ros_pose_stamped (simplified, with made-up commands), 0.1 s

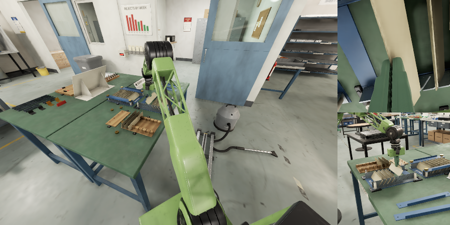R 996 -117 74, 0 0 -100, -73 -69 1, 1. Base. Camera 18 156 628, 72 -35 -60, -44 -90 0
pose: {position: {x: 0.9958, y: -0.1175, z: 0.0736}, orientation: {x: 0.918, y: -0.396, z: -0.001, w: 0.002}}
gripper: {position: 0.0012}
base: {forward: 0.0000, left: 0.0000, turn_left: 0.000}

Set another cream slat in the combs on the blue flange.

pose: {position: {x: 0.9892, y: -0.1230, z: 0.0652}, orientation: {x: 0.918, y: -0.396, z: -0.001, w: 0.002}}
gripper: {position: 0.0000}
base: {forward: 0.0000, left: 0.0001, turn_left: 0.000}
